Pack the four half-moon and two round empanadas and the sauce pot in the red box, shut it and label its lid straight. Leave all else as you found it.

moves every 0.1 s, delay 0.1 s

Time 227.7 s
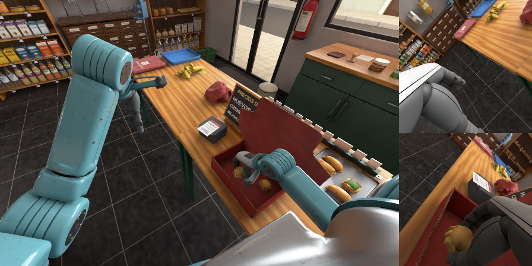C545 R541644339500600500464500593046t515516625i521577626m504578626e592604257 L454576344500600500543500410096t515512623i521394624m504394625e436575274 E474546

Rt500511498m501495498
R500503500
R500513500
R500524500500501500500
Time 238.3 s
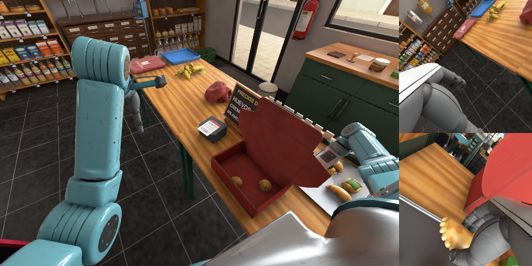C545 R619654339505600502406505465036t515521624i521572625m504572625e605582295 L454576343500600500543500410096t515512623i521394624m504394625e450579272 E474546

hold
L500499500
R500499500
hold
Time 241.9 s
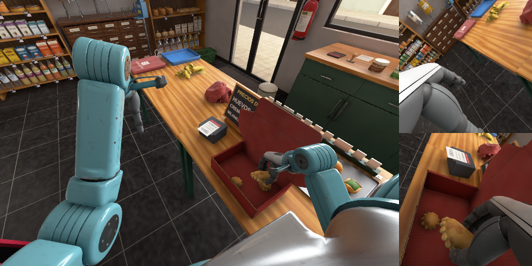C545 R559634327491598485499515599035t515521624i521572625m504572625e582608246 L454576344500600500543500410096t515512623i521394624m504394625e450578272 E474546

R490518492505516494500e491498478
R492517491505515494500e491498481
R494514492504512496500e493498485
R495510493503508497500t499512498i500492498m501495498e495498490
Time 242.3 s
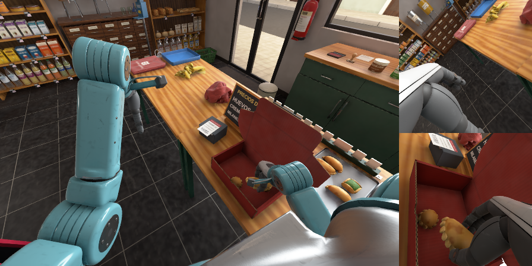C545 R555641324496600493523508597035t515521624i521572625m504572625e577607238 L454576344500600500543500410096t515512623i521394624m504394625e450578272 E474546

R497505496501504498500e497499495
Re499500499
hold
R501500500
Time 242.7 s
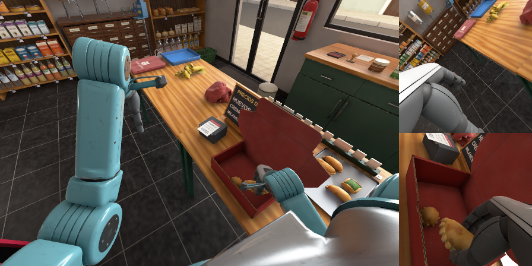C545 R554643323498600495528505596035t514521624i521571625m504572625e576607235 L454576344500600500543500410096t515512623i521394624m504394625e450578272 E474546

hold
Rt502513498i500494499
R500504500e505499500
R500516500e515495502
R500527500e523493505
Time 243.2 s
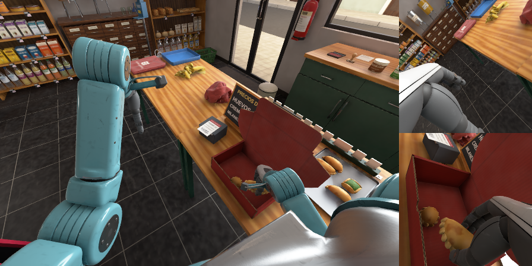C545 R554644323498600495528505596035t514521625i521571625m504572625e577607235 L454576344500600500543500410096t515512623i521394624m504394625e450578272 E474546

R500532499e517494504
R500534500e505498500
R500532500e498501499
R499527500e501501502
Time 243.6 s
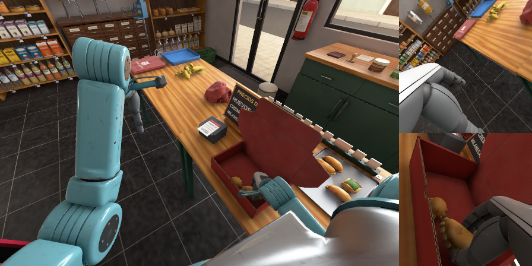C545 R554657323498600495528506596035t514521625i521572625m504572625e583605236 L454576344500600500543500410096t515512623i521394624m504394625e450578272 E474546

R500519500e503500503
R500512500
hold
hold
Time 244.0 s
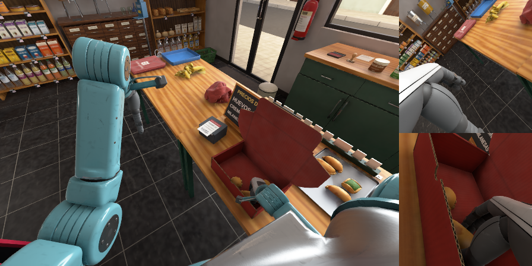C545 R554666322498600495528506596035t514521625i521572625m504572625e583605237 L454576344500600500543500410096t515512623i521394624m504394625e450578272 E474546

hold
Rt502513497m499495499
Rt501508498i500496499m500497499
R500500500t500501500i500499500m500499500
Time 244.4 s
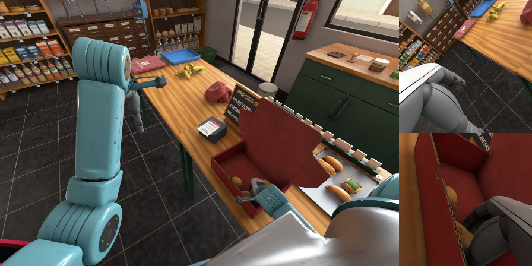C545 R554666322498600495528506596035t515521625i521572625m504572625e583605237 L454576344500600500543500410096t515512623i521394624m504394625e450578272 E474546

Rt499499500i500501500m501501500
Rt500499500i500501500m500502500
Rt500499500i500502500m500502500
Rt500498500i500503500m500503500
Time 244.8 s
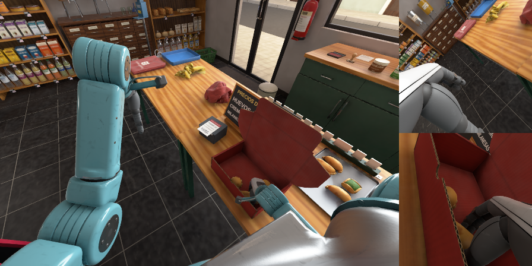C545 R554666323498600495528506596039t515519625i521573625m504573625e583605237 L454576344500600500543500410096t515512623i521394624m504394625e450578272 E474546

Rt500494500i500506500m500505500
Ri500504500
Rt500497500i500503500
hold
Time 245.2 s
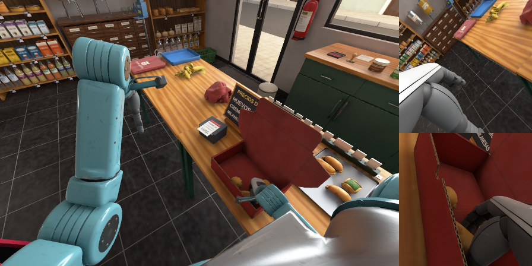C545 R554666323498600495528506596050t514513625i521579625m504579625e583605237 L454576344500600500543500410096t515512623i521394624m504394625e450578272 E474546

R500497500t501501500
R501490500
R502480500
R504470500500501500500
R509463500500503501500
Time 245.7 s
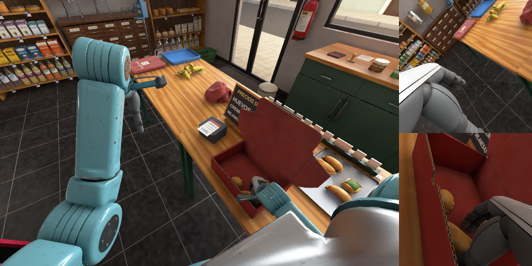C545 R554662323498600495528505596050t515514625i521579625m504579625e584605237 L454576344500600500543500410096t515512623i521394624m504394625e450578272 E474546

R517459498500505503500
R526462494500507503500e517488493
R532473486500510502500e515484483
R535486478501512501500
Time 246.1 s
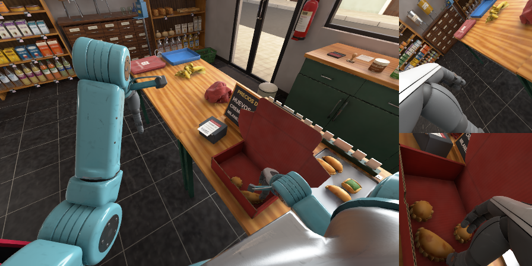C545 R561645321494600496535506594049t515514625i521579625m504579625e589601235 L454576344500600500543500410096t515512623i521394624m504394625e450578272 E474546

R537499469501513499500e505475460
R539507465502514497500e508468460
R540512465502513496500e513463466
R541515468502512496500e508466471
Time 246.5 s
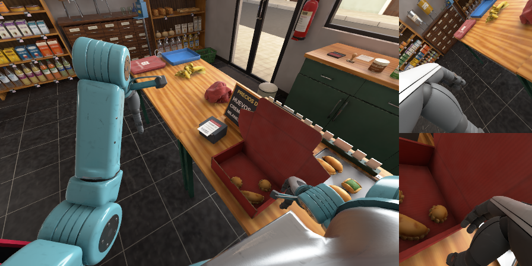C545 R577643310494600499552504585049t515514625i521579625m504579625e593590220 L454576344500600500543500410096t515512623i521394624m504394625e450578272 E474546

R545516475502511497500
R548516483502510499500
R551515492502509500500
R553513502502507501500
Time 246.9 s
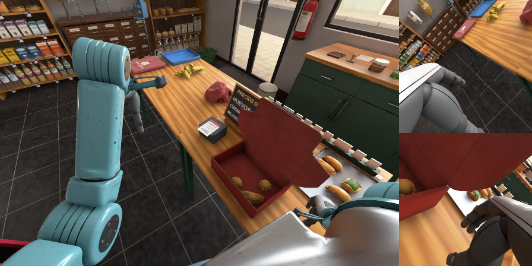C545 R596650299498600502565500576049t515514625i521579625m504579625e595579210 L454576344500600500543500410096t515512623i521394624m504394625e450578272 E474546

R553511510502506502500e514500513
R553508516502506503500e509509516
R551506520502505503500e505516520
R548504524501505502500e512513526
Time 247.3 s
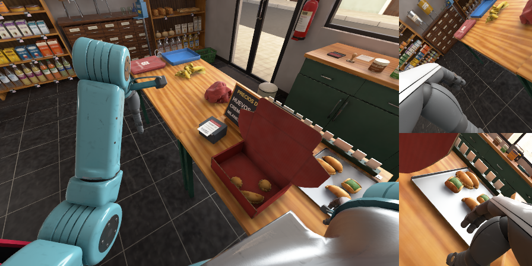C545 R619655302495600505573500569049t515514625i521579625m504579625e599578215 L454576344500600500543500410096t515512623i521394624m504394625e450578272 E474546

R546501529500505500500
R543498533500505498500
R537494536498506496500
R528493534497506495500
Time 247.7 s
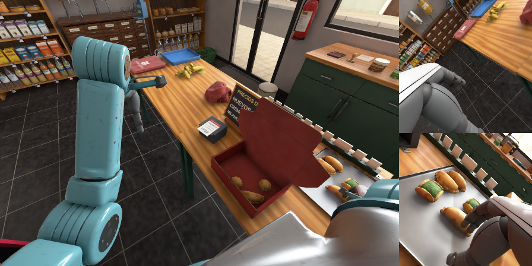C545 R639655314494600507577501563049t515514625i521579625m504579625e607582228 L454576344500600500543500410096t515512623i521394624m504394625e450578272 E474546

R518496529496505494500
R510500520497504495500
R504501510
hold
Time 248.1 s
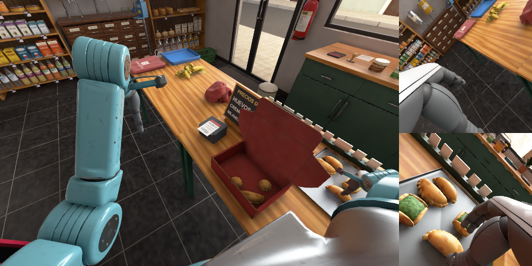C545 R648654326501600502582498557049t515514625i521579625m504579625e611585242 L454576344500600500543500410096t515512623i521394624m504394625e450578272 E474546

hold
hold
R500509500t500497500i500503500m500503500
R500518501499499500500
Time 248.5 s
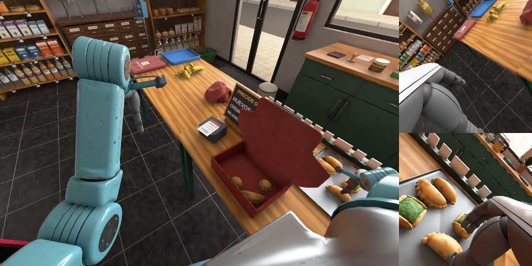C545 R648654327501600502582498557049t515514625i521579625m504579625e610586243 L454576344500600500543500410096t515512623i521394624m504394625e450578272 E474546

R499522501e496506507
R499522500e496506507
R500519500
R500515500
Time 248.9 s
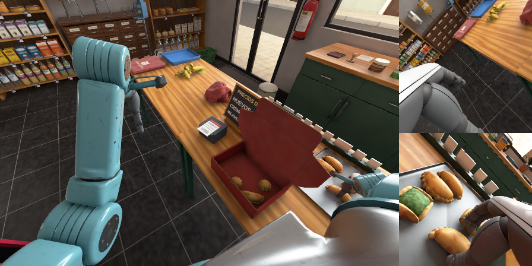C545 R648662327501600501582498558055t515512625i521582625m504582625e609588246 L454576344500600500543500410096t515512623i521394624m504394625e450578272 E474546

R500509500
hold
hold
hold
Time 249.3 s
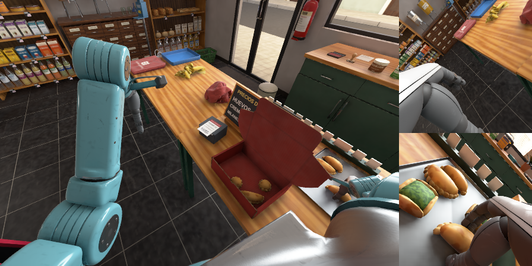C545 R648666327501600501582498558055t515511625i521582625m504582625e608590248 L454576344500600500543500410096t515512623i521394624m504394625e450578272 E474546

R500500500t500506500i500495500m500495500
hold
Ri500495500m500495500
R500500500t500504500i500495500m500495500
Rt500504500i500495500m500495500
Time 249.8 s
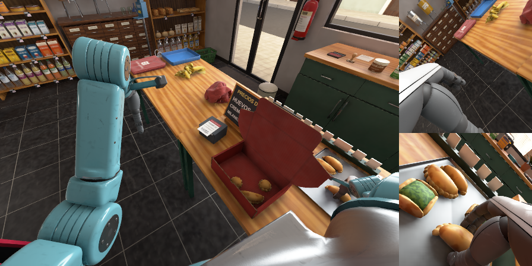C545 R648666327501600501582498558045t515516625i521577625m504577625e608590248 L454576344500600500543500410096t515512623i521394624m504394625e450578272 E474546

Rt500504500i500495500m500495500
Rt500499500i500495500m500498500
R500500500t500505499i500498500
Rt501511498i499496499m500498499
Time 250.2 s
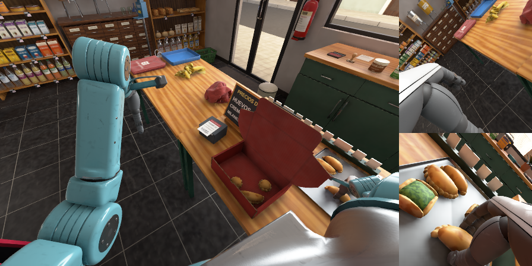C545 R648666327501600501582498558040t515517625i522572626m504573625e608590248 L454576344500600500543500410096t515512623i521394624m504394625e450578272 E474546

Rt501515497i499494498m500497499
hold
Rt501513498i500491499m500494499
R500499500
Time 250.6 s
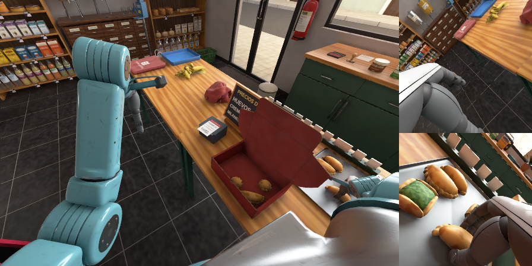C545 R648666327501600501582498558037t515520624i521572625m504573625e608590247 L454576344500600500543500410096t515512623i521394624m504394625e450578272 E474546

R499493499501499500500t500512498
R498486496502498500500
R493483487503496501500t500513498i500492498m500494498
R486485479504492502500
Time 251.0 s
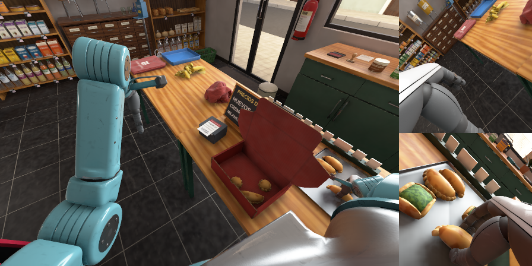C545 R648662325501600503580497559033t515522624i521570625m504571625e608589245 L454576344500600500543500410096t515512623i521394624m504394625e450578272 E474546

R475490471505489502500
R466494467505488501500
R458495467504488500500
R453495470503489498500
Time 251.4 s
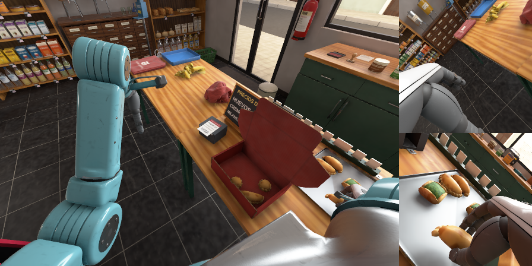C545 R636658313499599510570494571033t515522624i522569625m504571625e605584228 L454576344500600500543500410096t515512623i521394624m504394625e450578272 E474546

R451494474502490496500e471497464
R449493478500491495500
R448490482500491495500
R448489485500491495500
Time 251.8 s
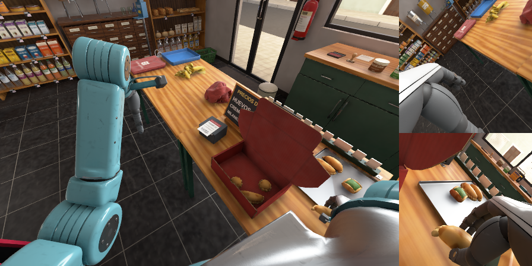C545 R614655303504599512558488580033t515522624i522569625m504571625e593582212 L454576344500600500543500410096t515512623i521394624m504394625e450578272 E474546

R447487492500490496500e474497482
R448484499500490497500e489495490
R451482509499490499500e502499500
R454480519498489501500e509508511
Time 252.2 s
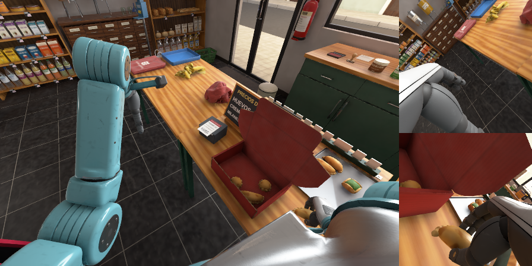C545 R592649300508599513545485588033t515522624i522569625m504571625e581581204 L454576344500600500543500410096t515512623i521394624m504394625e450578272 E474546

R459480530498488502500e521515525
R465483537497488503500e532520541
R471487544497488503500e534523555
R475492548496487503500
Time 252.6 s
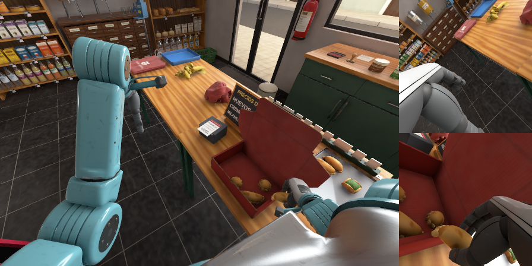C545 R575641314503599511530489595033t515522624i522569625m504571625e589587214 L454576344500600500543500410096t515512623i521394624m504394625e450578272 E474546

R478498551496486502500
R479502552497485501500
R482505550497486500500
R485506546497487500500
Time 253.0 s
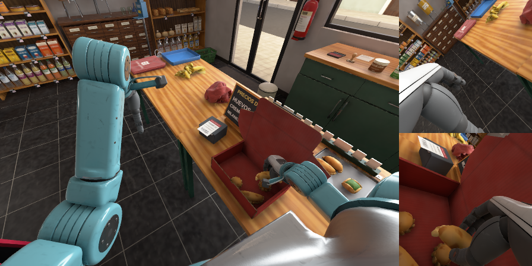C545 R565641335500600505510495599033t515522624i522569625m504571625e599596241 L454576344500600500543500410096t515512623i521394624m504394625e450578272 E474546

R489506537498489500500
R493504526499492500500
R496502513
hold
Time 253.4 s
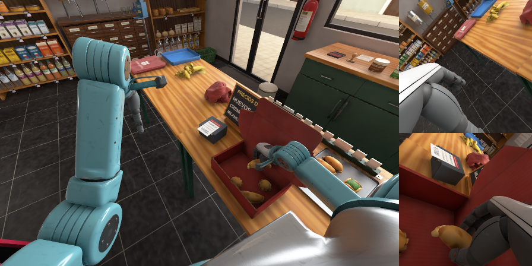C545 R561643350500600502496498600033t515522624i522569625m504571625e601598261 L454576344500600500543500410096t515512623i521394624m504394625e450578272 E474546

R500500500
hold
R500502500
R499512501
R499523502
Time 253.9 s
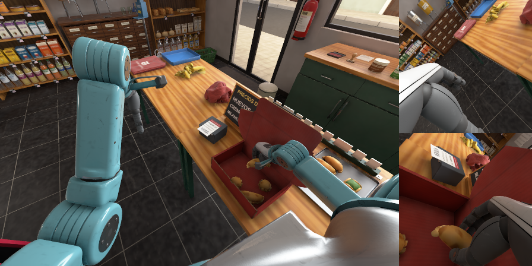C545 R561644350500600502496498600033t515522624i522569625m504571625e601598262 L454576344500600500543500410096t515512623i521394624m504394625e450578272 E474546

R500530502
R500533501
R500532500e492506499
R499529500e493505500
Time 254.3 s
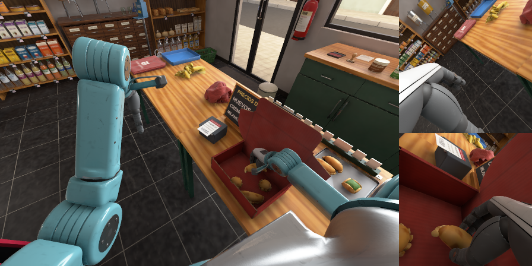C545 R561656351500600502496498600033t515522624i522569625m504571625e597601261 L454576344500600500543500410096t515512623i521394624m504394625e450578272 E474546

R500521500
R500513500
R500506500
hold
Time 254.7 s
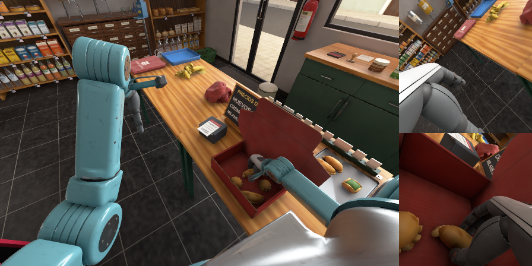C545 R561665351500600502496498600033t515522624i522569625m504571625e594602261 L454576344500600500543500410096t515512623i521394624m504394625e450578272 E474546

hold
Rt501507499i499497500m500497500
Rt500499500i500500501m500500501
Ri500501500m500501500
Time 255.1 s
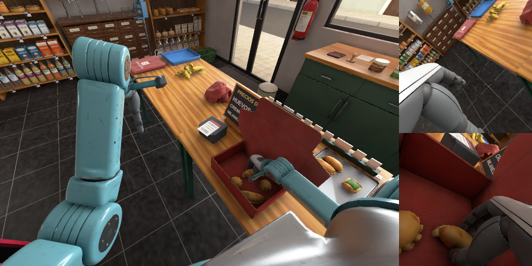C545 R561665351500600502496497600033t515521625i521569625m504571625e594603262 L454576344500600500543500410096t515512623i521394624m504394625e450578272 E474546

Rt500499500i500502500m500502500
Rt500499500m500503500
Rt500498500i500503500m500503500
Rt500493500i500509500m500506500
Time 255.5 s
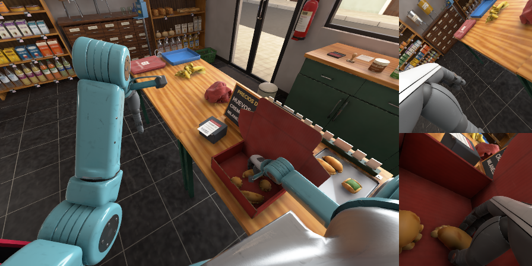C545 R561666351500600502496498600038t515519625i521571626m504573625e594603261 L454576344500600500543500410096t515512623i521394624m504394625e450578272 E474546

R500500500t500495500
Ri500505500
hold
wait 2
R500496499
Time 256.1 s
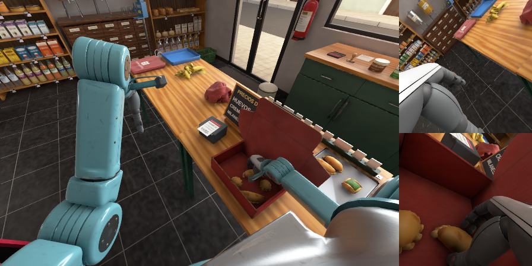C545 R561666351500600502496498600050t515514625i521579626m504579626e594603261 L454576344500600500543500410096t515512623i521394624m504394625e450578272 E474546

R500488498
R501479494501501501500
R503472488501502502500
R506468477502503503500
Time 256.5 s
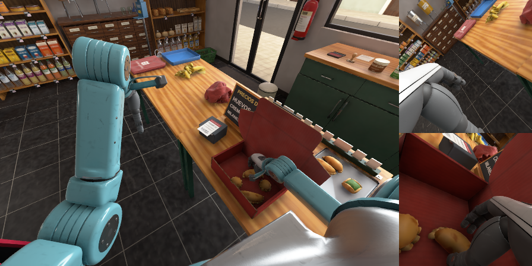C545 R561661350499600503496497600050t515514625i521579626m504579626e596601260 L454576344500600500543500410096t515512623i521394624m504394625e450578272 E474546

R508467466503504505500
R511470458504506506500
R513475454505508506500
R516480452505509505500
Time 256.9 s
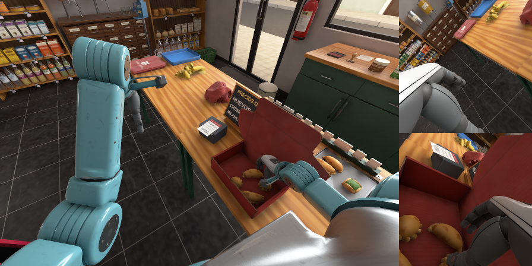C545 R564647336493599508503493600050t515514625i521579626m504579626e601595244 L454576344500600500543500410096t515512623i521394624m504394625e450578272 E474546

R519484452505510505500
R523487452504511505500
R528490454503512504500
R533493458501514503500
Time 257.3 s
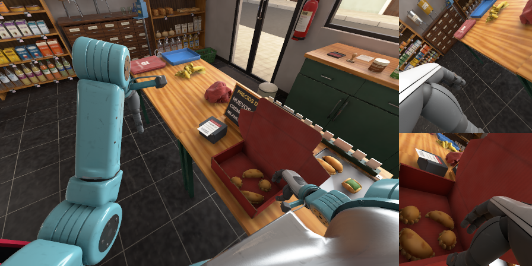C545 R572639316487598516518486597050t515514625i521579626m504579626e597583216 L454576344500600500543500410096t515512623i521394624m504394625e450578272 E474546

R538496464500516502500e475472463
R544499473499517501500e474485475
R549501483497518501500e484496488
R551502493496518502500
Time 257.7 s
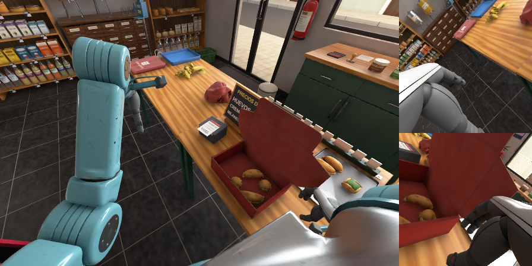C545 R588637301488597520540487591050t515514625i521579626m504579626e587572200 L454576344500600500543500410096t515512623i521394624m504394625e450578272 E474546

R552503504495516502500
R552502514495515502500
R550502521495514502500
R547501526496512502500
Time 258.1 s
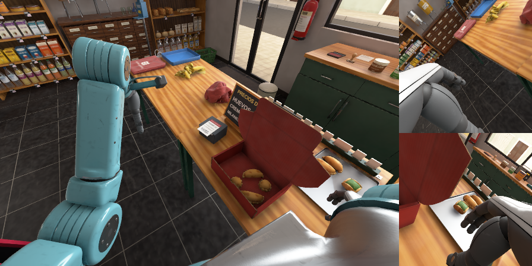C545 R610638301488598516561494579050t515514625i521579626m504579626e592573204 L454576344500600500543500410096t515512623i521394624m504394625e450578272 E474546

R544500531496511502500e520523538
R542500534496511501500e511532543
R540500536497510501500e513526546
R538500538497509500500
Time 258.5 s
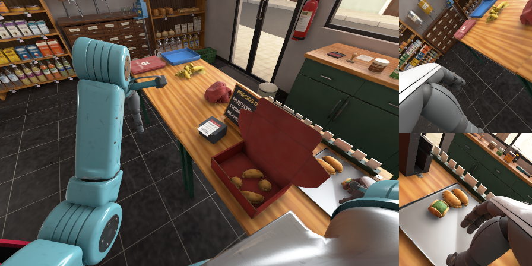C545 R630638314487598512574501567050t515514625i521579626m504579626e601582221 L454576344500600500543500410096t515512623i521394624m504394625e450578272 E474546

R536500540497509500500
R534500542497509499500
R532501543497509497500
R529501545496509496500
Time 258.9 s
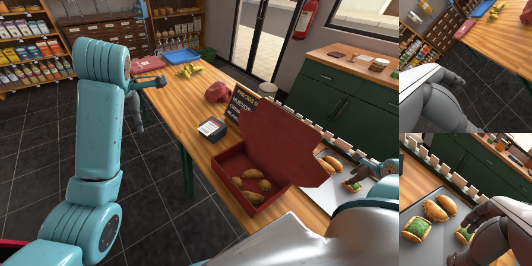C545 R646638331487599510582505556050t515514625i521579626m504579626e610586242 L454576344500600500543500410096t515512623i521394624m504394625e450578272 E474546

R527501547496509495500
R524502547497509494500
R522504547497508493500
R518505542496507493500
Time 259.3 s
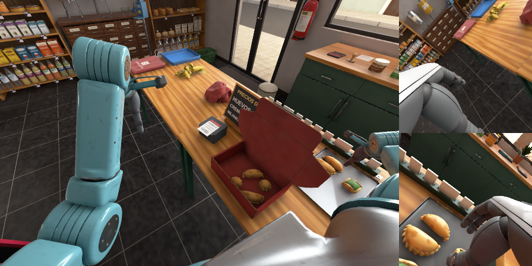C545 R658639350494600505590503544050t515514625i521579626m504579626e613584268 L454576344500600500543500410096t515512623i521394624m504394625e450578272 E474546

R514506533497505494500
R508505521498503496500
R503503509
hold
